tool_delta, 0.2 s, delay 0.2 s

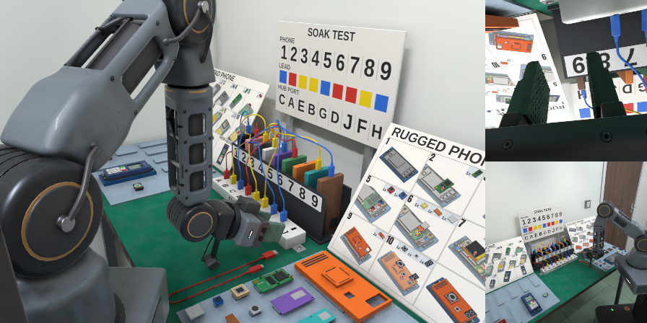R 56 429 666, 77 42 48, -52 -1 85, 38. Base. Camera 1307, 0 39 92, 100 0 0

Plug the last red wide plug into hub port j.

R552502515500509500490
